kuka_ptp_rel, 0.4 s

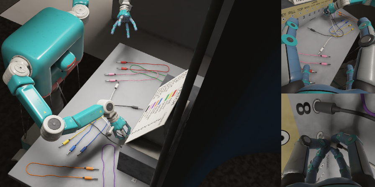R joints 67 40 -73 97 38 -71 -57, 577 -139 58, 62 3 -78, -57 70 -43, 9, tips 0 -8 117, 17 0 122, 0 15 121, -2 0 115. L joints 80 136 -92 133 -4 50 -118, 290 350 298, 42 -82 -39, -23 -51 83, 126, tips 0 73 123, 73 0 123, 0 -73 123, -73 0 123. Torso joints 465. Base. Camera 889 -1085 1513, -19 64 -74, 90 42 13

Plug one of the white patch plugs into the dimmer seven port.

R: PTP_REL {A1 0.90, A2 -1.48, A3 0.27, A4 -5.27, A5 1.46, A6 2.45, A7 -2.91}
R: GRIP(0.0)
L: PTP_REL {A1 -0.01, A2 -0.13, A3 0.01, A4 -0.07, A5 -0.01, A6 -0.04, A7 0.03}
